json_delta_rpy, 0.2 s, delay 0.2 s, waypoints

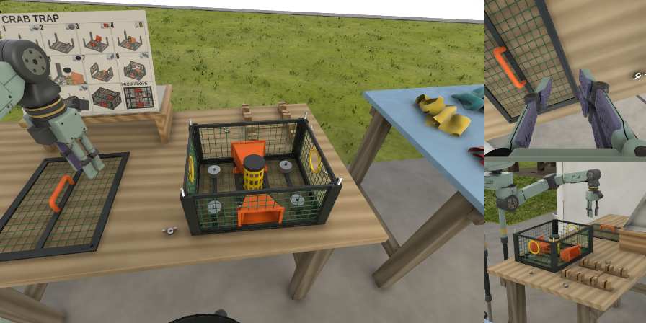R 749 153 156, -1 0 -100, -63 -78 1, 40. Base. Head -24 44. Camera 231 -33 551, 66 -29 -69, -41 -91 0

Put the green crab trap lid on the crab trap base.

{"arm": {"position": {"x": 60.1, "y": 87.0, "z": -30.7}, "rotation": {"roll": 0.3, "pitch": -0.3, "yaw": 16.7}}, "base": {"forward": 0.7, "left": -0.4, "turn_left": 0.0}, "head": {"pan": -0.9, "tilt": 0.1}}
